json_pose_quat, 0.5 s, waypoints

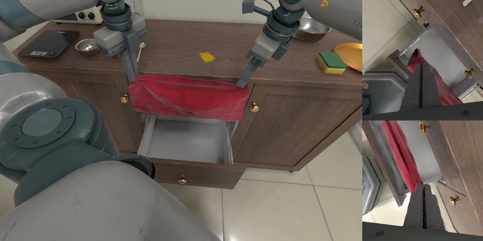R 538 268 853, -3 22 -97, 98 20 1, 2. L 306 518 850, 5 7 -100, 98 17 6, 2. Camera 104 60 1218, 41 47 -78, 75 -66 0
{"right": {"position": [0.538, 0.268, 0.853], "rotation": [0.083, -0.626, -0.772, -0.075], "gripper": 0.002}, "left": {"position": [0.306, 0.518, 0.850], "rotation": [0.005, -0.644, -0.764, -0.041], "gripper": 0.002}}

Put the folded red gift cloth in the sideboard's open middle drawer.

{"right": {"position": [0.538, 0.268, 0.724], "rotation": [0.082, -0.626, -0.772, -0.075], "gripper": 0.000}, "left": {"position": [0.306, 0.519, 0.721], "gripper": 0.004}}
